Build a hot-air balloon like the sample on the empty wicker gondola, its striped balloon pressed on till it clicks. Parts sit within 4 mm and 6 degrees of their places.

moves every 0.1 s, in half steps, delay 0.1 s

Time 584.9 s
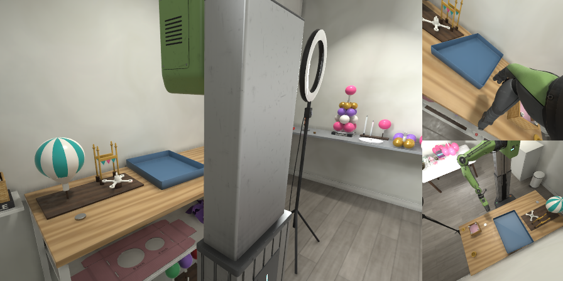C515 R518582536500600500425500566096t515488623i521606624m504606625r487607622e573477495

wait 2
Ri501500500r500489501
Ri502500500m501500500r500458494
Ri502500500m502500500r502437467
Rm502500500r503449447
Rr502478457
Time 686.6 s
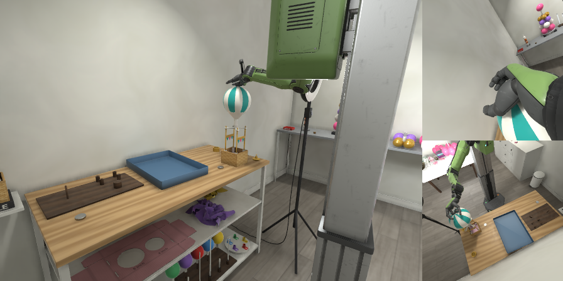C515 R530500609426532559562500578048t515515625i524579626m506579625r489540565e605499515

R499502504501500503500r502501501
R498486503r502501501
R502470501502502504500r502501501
R517462499503510499500
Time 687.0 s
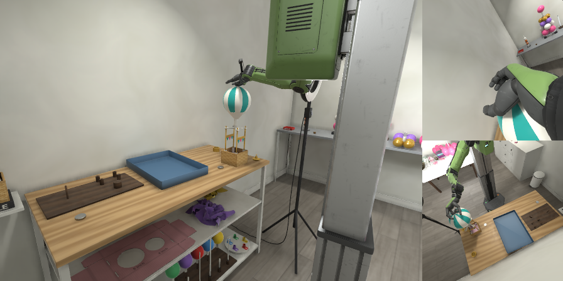C515 R530498610426532559562499578048t515515625i524579626m506579625r491541566e606498516

R535462494501518491500
R552474493497526486500r499499500
R561488494494530484500r499499499
R567500496490532482500
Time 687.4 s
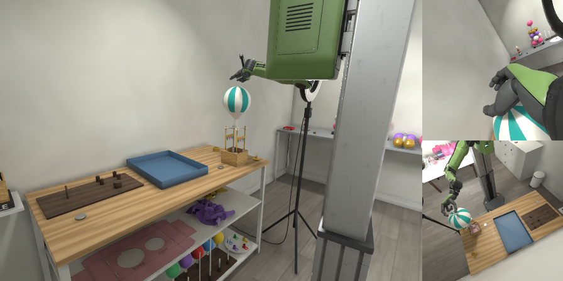C515 R540493609440539570574494567048t515515625i524579626m506579625r490540567e609493517

R570504495491532480500
R570508491491532480500
R571510489489532481500
R573520488487532480500
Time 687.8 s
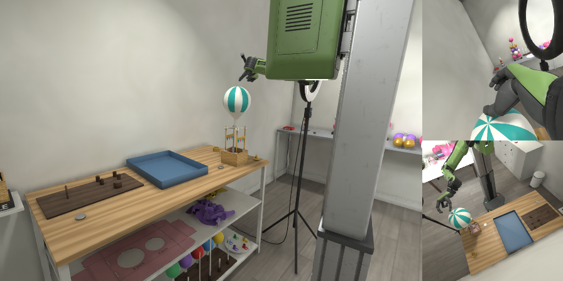C515 R555495608463551578586487549048t515515625i524579626m506579625r490540566e611489518

R573528488488528478500
R574544486486524474500
R571558487484520473500
R561576487481510471500
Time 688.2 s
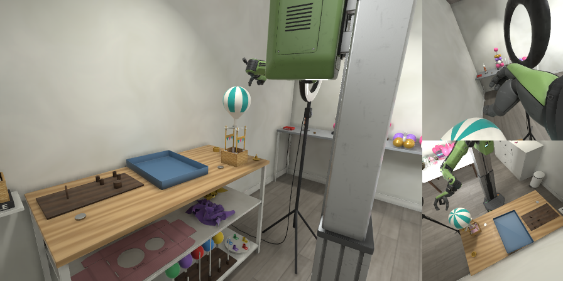C515 R571504605487563577590476535048t515515625i524579626m506579625r490540566e614488517

R548588488481498471500
R530594494483484475500
R514594497484474480500
R497590501486468488500
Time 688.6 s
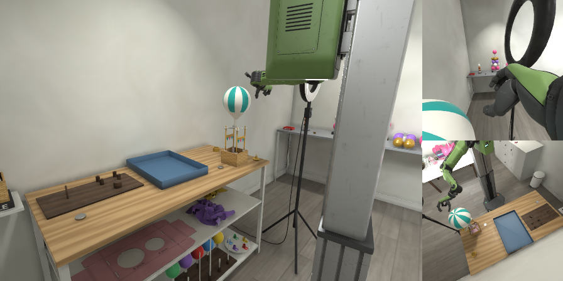C515 R579523603493573568581465546048t515515625i524579626m506579625r490540566e619489514

R484586502488464497500
R476578504490464508500
R469570504491466513500
R467562503492468519500
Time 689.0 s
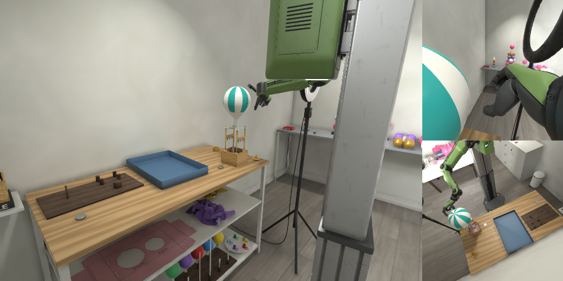C515 R574540604475577559568471567048t515515625i524579626m506579625r490540566e622492510

R466556501493468522500
R466550501495470526500
R464546500494472527500
R463540498496474528500
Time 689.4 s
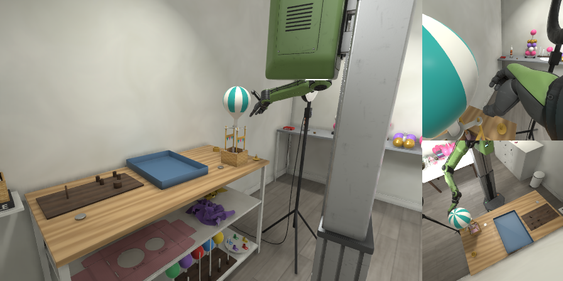C515 R566550604451573548556484581048t515515625i524579626m506579625r490540566e622497508

R464536496496476531500
R467532493496478531500
R468530491498480532500
R468524494499484531500
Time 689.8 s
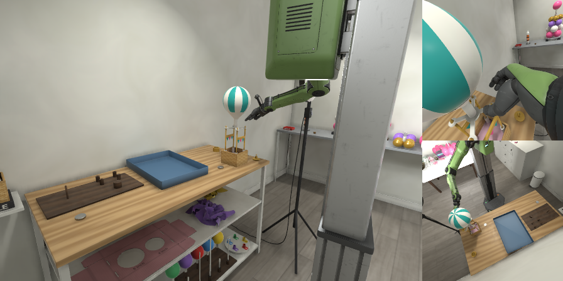C515 R558557602429561536544497590048t515515625i524579626m506579625r490540566e619503505

R470522495500488526500
R472516499501492520500
R478510500502494516500
R487504501
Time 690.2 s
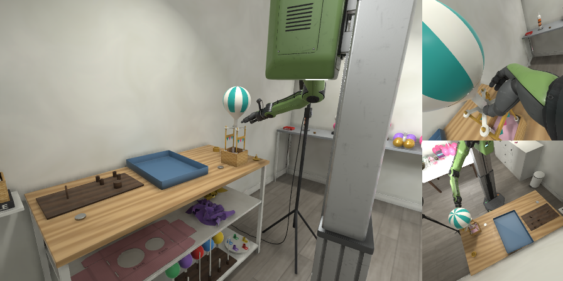C515 R552560601418548531538503593048t515515625i524579626m506579625r490540566e614510503

hold
hold
hold
hold
R482502505502502501500
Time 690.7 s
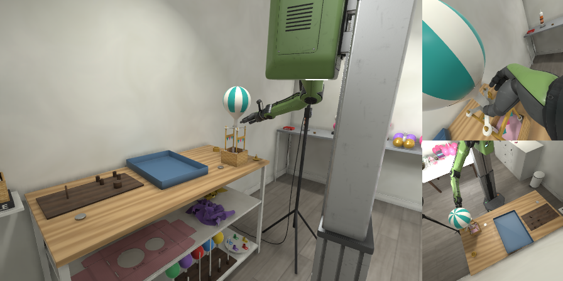C515 R552560601418548531537503593048t515515625i524579626m506579625r490540566e613510503

R466502511504502501500
R460502514504502501500
R461500515504502501500
R468500513
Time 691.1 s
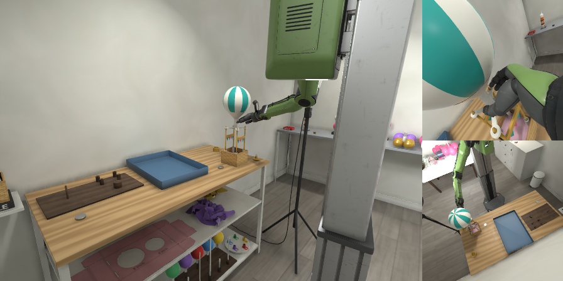C515 R545561604418546534539501592048t515515625i524579626m506579625r490540566e605514504

R475500510502502501500
hold
hold
R500498500
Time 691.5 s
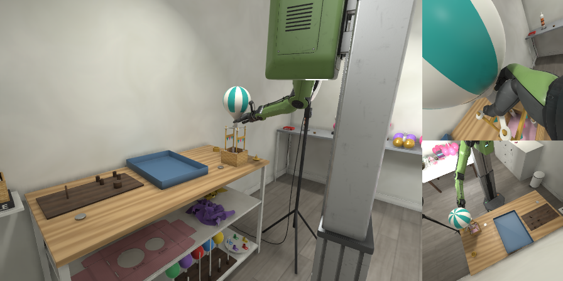C515 R541561606418545535540500592048t515515625i524579626m506579625r490540566e601515504

hold
Rt500504500i500495500m500496500
R500500500t500505500i500494500m500495500
Rt500505500i500494500m500495500
Rt500505500i500494500m500495500
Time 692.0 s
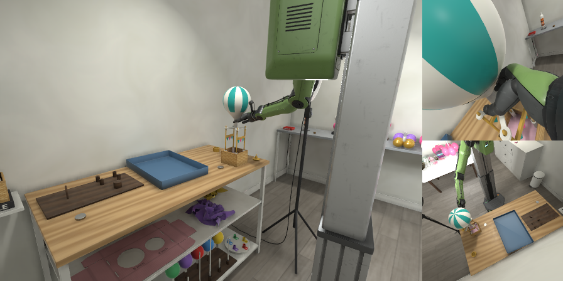C515 R541561606418545535540500592040t515519625i524574626m506575625r490540566e601515504

Rt500504500i500494500m500495500
Rt500504500i500494500m500495500
Rt500505500i500494500m500495500
Rt500505500i500494500m500495500
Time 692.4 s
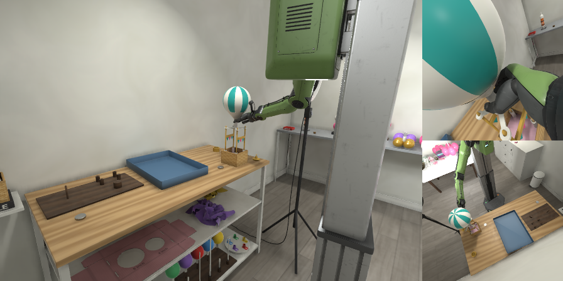C515 R541561606418545535540500592029t515523625i524567626m506569625r490540566e601515504

Rt500505500i500493500m500495500
Rt500505500i500493500m500495500
Rt499500500i499499499m500495500
Rm500495500
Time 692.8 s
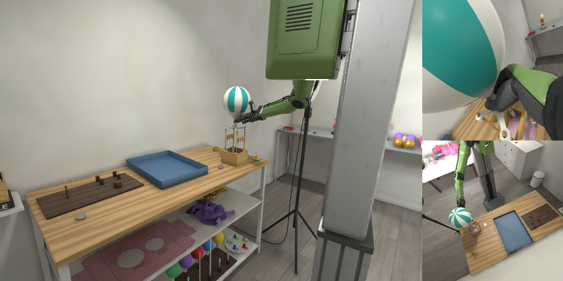C515 R541561606418545535540500592020t515527625i525561627m506563626r490540566e601515504

Rt501513497i498491498m500496498r500500499
Rt502524493i498486497m500493496r500500497
Rt503532488i498483495m500489494
R500496500i497483493r500500497
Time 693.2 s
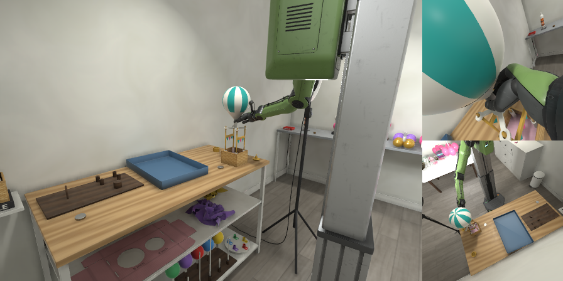C515 R541561606418545535540500592017t515528625i524560627m506561625r490540564e601515504

R500494500t503530488i497482493m499488494r500500497
R500492500
R500492500m499487494r500500497
hold
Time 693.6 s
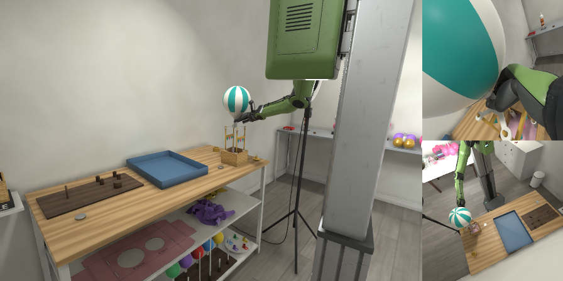C515 R541560606418545535540500592016t514529624i525560626m506561625r490540561e602515504

Rr500501497
hold
hold
R501506498t505530488r500501499
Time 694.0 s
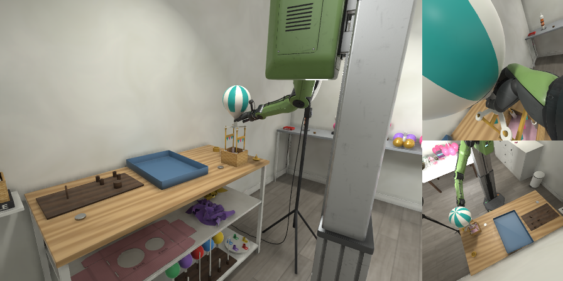C515 R541559606418545535540500592016t514529624i525560626m507561625r490541557e602515504

R501510498
R499508497
Rr499501499
hold
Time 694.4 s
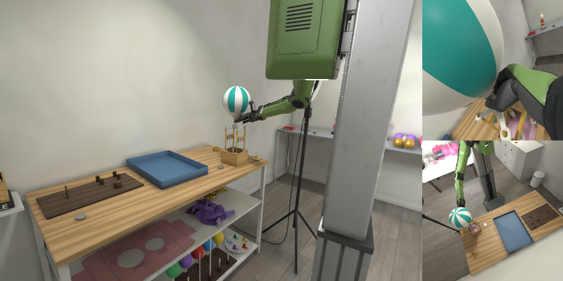C515 R541561606418545535540500592016t515529624i526560626m507561625r490543556e601515504

hold
Rt502516496i497491497m499494498
R500500500t499500500i500499500m500499500r501499501
Rt500499500i500501500m500501500
Rt500498500i501503500m500503500
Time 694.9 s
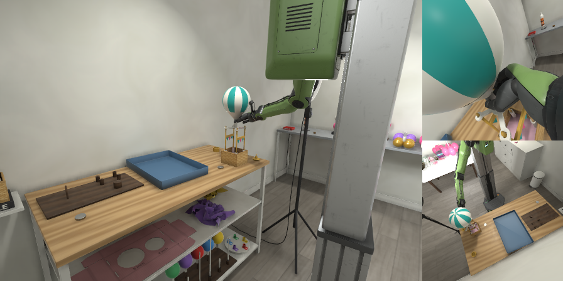C515 R542561606418545535540500592020t515526625i525561627m506562625r490542557e601515504

R500500500t500497499i500504499m500504499
Rt500494499i500511499m500508500r500500502
Rt500487499i499517499m500515500r500499505
Rt500481500i499521499m500522500r500499505
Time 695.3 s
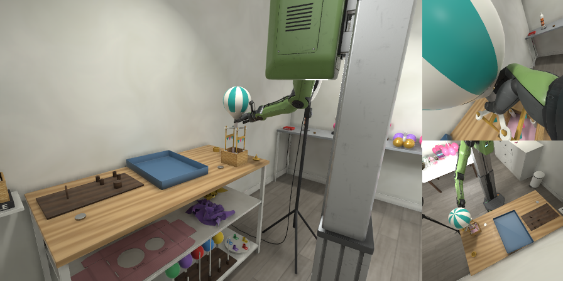C515 R542561606418545535540500592036t515520624i525572626m506571625r490542559e601515504

Rt500477500i499523499m500525500r500499505
Rt500475499i499524499m500526500r500499504
Rt500481499i499517500m500519500r500499503
Rm500511500r500500502
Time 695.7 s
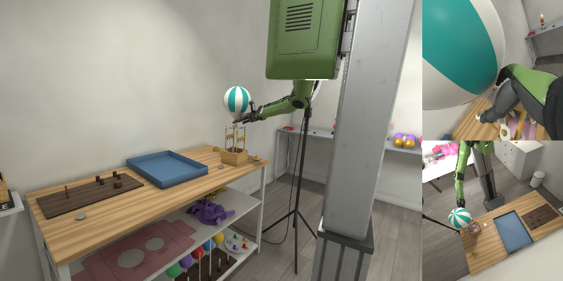C515 R542561606418545535540500592096t515491624i524602625m507602625r490540565e601515504

Ri500504499
hold
hold
hold
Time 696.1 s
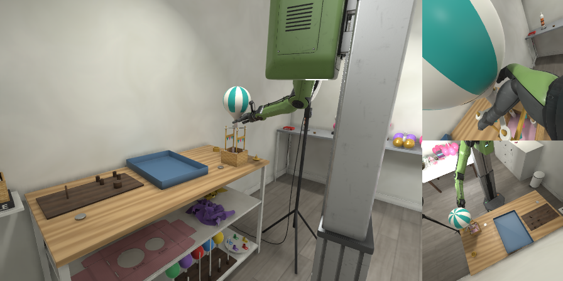C515 R542561606418545535540500592096t515488623i524606624m507606625r490540566e601515504

hold
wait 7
R501500498
hold
hold
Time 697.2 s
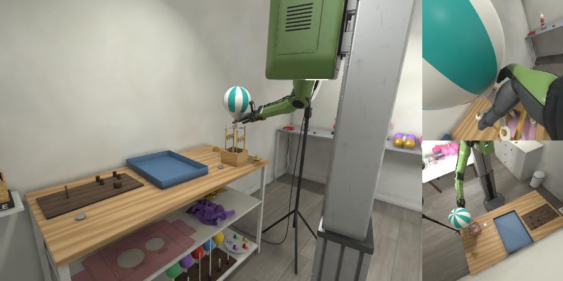C515 R542561605418545535540500592096t515488623i524606624m507606625r490540566e602515504

hold
R507500497
R513500494
R527500489498498499500
R544498481496496499500
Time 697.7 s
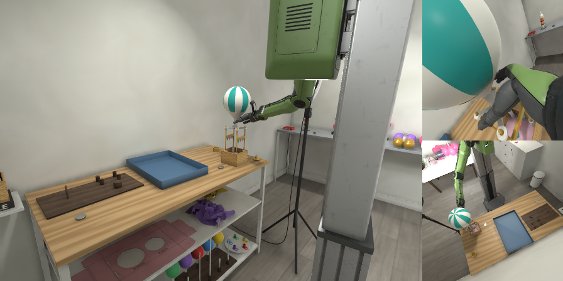C515 R544561604418546534539501592096t515488623i524606624m507606625r490540566e605514504

R561498476492496497500
R575498470489494495500
R578498468486492496500
R573498469484492495500
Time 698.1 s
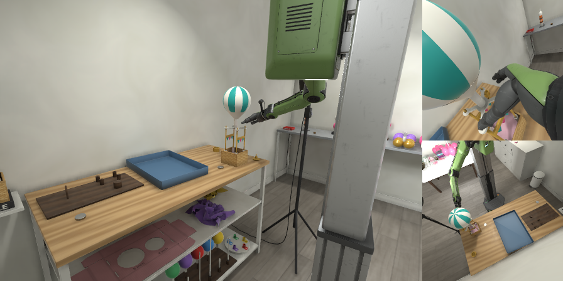C515 R559561599418550528535507593096t515488623i524606624m507606625r490540566e620505503

R561498473484492495500
R545498479488494497500
R528498487492496497500
hold
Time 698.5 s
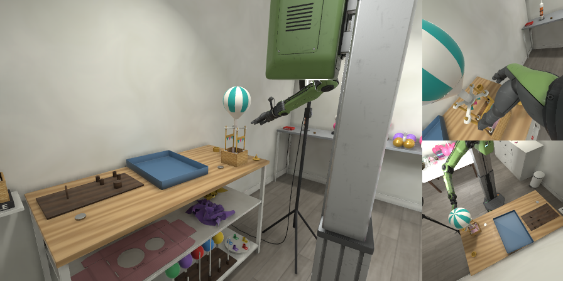C515 R569561594418554520532514594096t515488623i524606624m507606625r490540566e627495505

R504500498
R501500498500500500500
hold
hold
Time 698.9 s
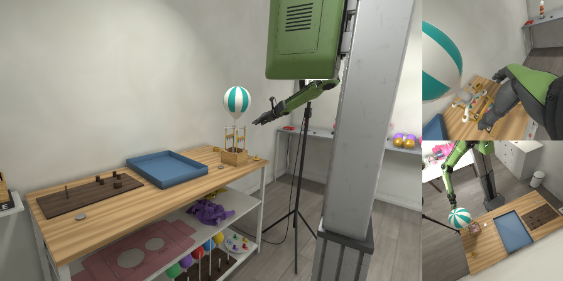C515 R569561594419555519532515594096t515488623i524606624m507606625r490540566e628494505

hold
hold
hold
hold
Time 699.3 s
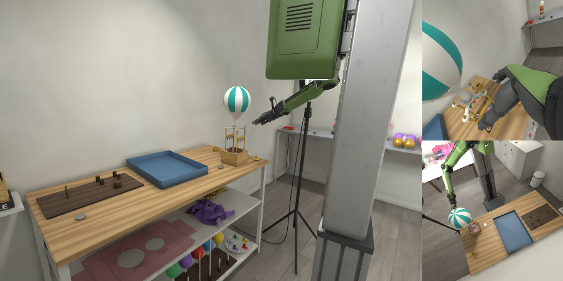C515 R569561594419555519532515594096t515488623i524606624m507606625r490540566e628494505

hold
hold
hold
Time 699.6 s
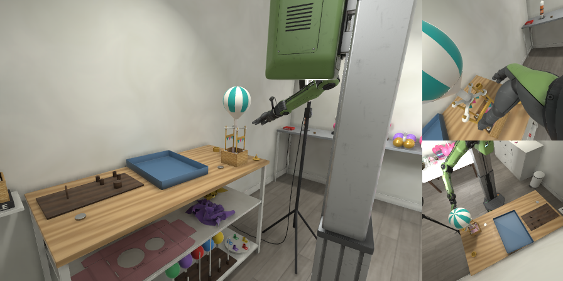C515 R569561594419555519532515594096t515488623i524606624m507606625r490540566e628494505

hold
hold
hold
hold
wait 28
done
